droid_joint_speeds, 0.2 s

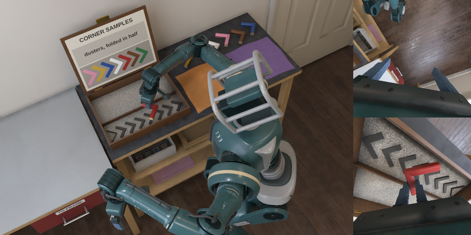R joints 84 46 -75 109 81 -98 68, 469 -190 78, 17 -1 -98, 13 99 1, 17. L joints -11 129 30 89 129 -103 18, 386 388 306, 0 0 -100, 0 100 0, 110. Torso joints 264. Base. Camera 39 806 1521, 17 -54 -83, -98 -19 -8

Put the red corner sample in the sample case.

[-0.21, 0.02, -0.13, 0.08, -0.27, 0.16, 0.00, 0.92, 0.00, 0.00, 0.00, 0.00, 0.00, 0.00, 0.00, 0.00, 0.000, 0.000, 0.000, 0.00]
